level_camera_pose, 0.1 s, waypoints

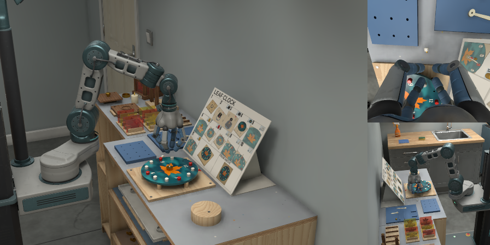R -56 807 1735, 0 100 0, 95 0 -30, 32, tips 0 -26 158, 25 0 158, 0 25 158, -25 0 157. Base. Camera 871, 0 38 93, 100 0 0
R486702684500600500595500470032t500500500i500500500m500500500r500500500 B500500500

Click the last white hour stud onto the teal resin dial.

R483703687500600500593500464034i501500500m500501500r499500500
